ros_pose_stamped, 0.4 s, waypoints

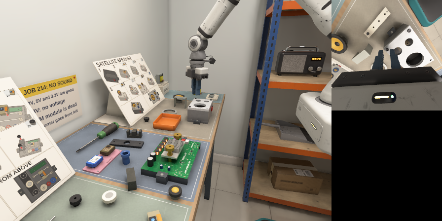R 577 -170 101, 0 1 -100, -78 62 1, 16. Base. Camera 397 748 357, 32 -88 -35, -94 -34 -1
pose: {position: {x: 0.5772, y: -0.1696, z: 0.1007}, orientation: {x: -0.434, y: 0.901, z: 0.004, w: 0.001}}
gripper: {position: 0.0164}
base: {forward: 0.0000, left: 0.0000, turn_left: 0.000}

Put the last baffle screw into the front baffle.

pose: {position: {x: 0.5850, y: -0.1933, z: 0.1232}, orientation: {x: -0.735, y: 0.678, z: 0.001, w: 0.003}}
base: {forward: 0.0002, left: 0.0000, turn_left: 0.000}
